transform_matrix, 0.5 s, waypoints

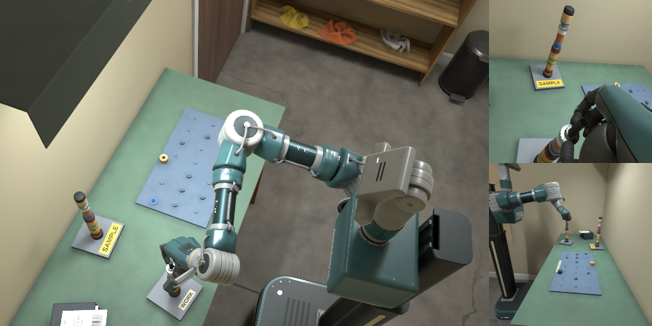R 487 128 219, 17 18 -97, 73 -69 0, 12, tips 17 28 107, 18 65 108, 6 45 64, -10 43 57, -22 41 52. Camera 335 460 1332, 3 -52 -85, -97 -22 10
matrix: 0.665 0.727 0.170 0.487 0.705 -0.687 0.177 0.128 0.246 0.002 -0.969 0.219; gripper: 0.012; thumb: 0.017 0.028 0.107; index: 0.018 0.065 0.108; middle: 0.006 0.045 0.064; ring: -0.010 0.043 0.057; little: -0.022 0.041 0.052

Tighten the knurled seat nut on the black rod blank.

matrix: 0.830 0.517 0.210 0.488 0.505 -0.856 0.113 0.129 0.239 0.012 -0.971 0.218; gripper: 0.000; thumb: 0.019 0.036 0.104; index: 0.019 0.056 0.105; ring: -0.011 0.043 0.055; little: -0.022 0.042 0.051
